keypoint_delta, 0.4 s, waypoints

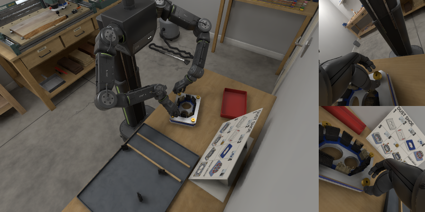R 34 953 710, 0 100 1, 86 1 -52, 31, tips 12 18 104, 20 61 105, 5 61 105, -8 34 55, -18 33 50. L 90 954 895, 2 100 0, 100 -2 6, 31, tips 13 -17 104, 20 -61 105, 5 -61 105, -9 -34 56, -18 -33 50. Base. Camera 1873, -4 78 63, 100 5 0

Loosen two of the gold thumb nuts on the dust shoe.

R499516500505501510498500487t500500500i500499500m500499500r500500500l500500500 L501515499500502489492500511t500500500i500500500m500499500l500500500 B500500500
